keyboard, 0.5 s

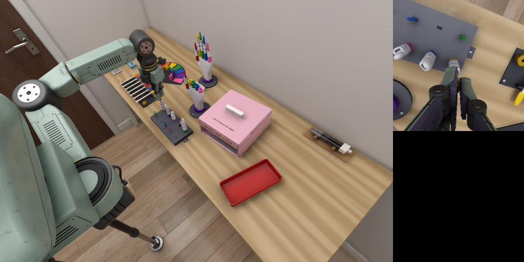R -258 590 673, -7 100 4, -84 -8 53, 2. Base. Camera 1495, -12 79 60, 99 15 0

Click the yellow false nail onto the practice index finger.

> f10 x2
